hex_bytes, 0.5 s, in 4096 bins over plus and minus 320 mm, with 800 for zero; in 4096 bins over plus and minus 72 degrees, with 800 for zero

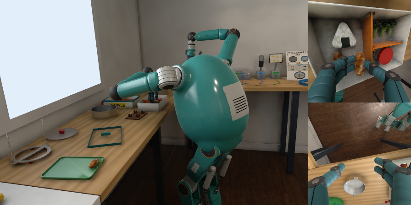R 269 263 1977, -7 100 4, -44 0 -90, 70, tips 0 -44 146, 12 43 147, -12 43 147. L -22 450 1734, 16 93 33, 39 -37 84, 18, tips 0 18 145, 12 -17 146, -12 -18 146. Base. Camera 507, -2 26 97, 100 7 0

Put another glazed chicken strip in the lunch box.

8008008008008008007248008008008008008008008008007FC7CF87D800800800DE980082180B8007E98098007E8809800800800
